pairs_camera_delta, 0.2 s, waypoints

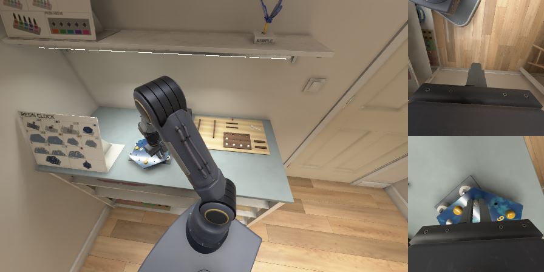R -237 108 753, 0 66 75, -64 58 -51, 13. L -386 488 150, -1 66 75, -13 75 -65, 0. Base. Head -54 49. Camera 687, 0 -66 -75

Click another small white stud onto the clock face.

R: position x=+1 y=+6 z=+6 rotation rx=+0.1 ry=+0.1 rz=-0.2 grip=-13 | L: position x=+0 y=+0 z=+0 rotation rx=-0.1 ry=+0.0 rz=+0.0 | base forward=+0 left=+0 turn_left=+0.0 | head pan=+0.1 tilt=+0.0
